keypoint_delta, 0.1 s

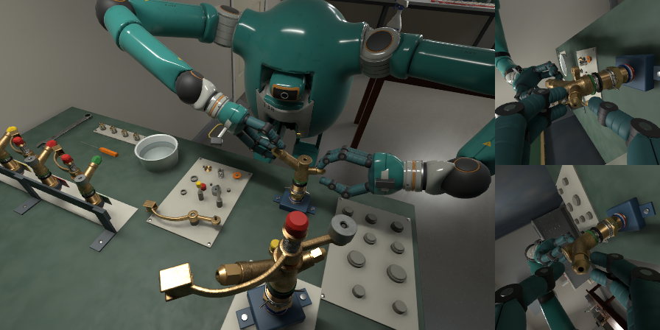R 70 366 447, 82 42 -38, -18 83 53, 30, tips 0 -24 145, 12 23 147, -12 23 147. L 180 392 395, -85 34 39, 21 92 -34, 25, tips 0 22 145, 12 -21 146, -12 -20 147. Base. Camera 537, 1 69 73, 100 -2 0

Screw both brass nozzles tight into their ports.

R500500499499505503502495500t500504500i500496500m500496500 L500500501498496498501505498t500496500i500503500m500504500
